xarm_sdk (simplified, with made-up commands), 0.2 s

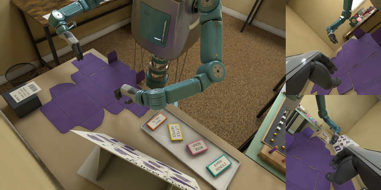R 494 -199 98, 6 37 -93, 16 91 38, 22, tips 15 29 124, 21 65 125, 4 65 125. L 518 163 79, 5 -37 -93, -16 91 -38, 22, tips 15 -28 124, 21 -65 125, 4 -65 125. Base. Camera 924 574 790, -52 -39 -76, -66 74 8
right.set_servo_cartesian([494.1, -198.7, 98.3, 157.8, -0.3, 169.9])
right.set_gripper_position(191)
right.move_thumb(14.8, 28.6, 124.2)
right.move_index(21.2, 65.4, 125.5)
right.move_middle(3.8, 65.0, 125.2)
left.set_servo_cartesian([518.3, 163.4, 78.6, -157.8, -0.6, -170.5])
left.set_gripper_position(194)
left.move_thumb(15.0, -28.2, 124.0)
left.move_index(20.8, -65.1, 125.1)
left.move_middle(4.0, -65.3, 125.0)
base.move(0.0, 0.0, 0.0)

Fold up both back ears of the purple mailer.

right.set_servo_cartesian([522.8, -203.3, 67.5, 158.1, -0.1, 169.7])
right.set_gripper_position(190)
right.move_thumb(14.8, 28.7, 124.2)
right.move_middle(3.8, 64.2, 125.5)
left.set_servo_cartesian([528.5, 164.8, 62.6, -157.9, -0.5, -170.4])
left.set_gripper_position(193)
left.move_thumb(14.9, -27.7, 124.4)
left.move_index(20.7, -65.3, 125.0)
left.move_middle(4.1, -65.4, 125.0)
base.move(0.0, -0.2, 0.0)
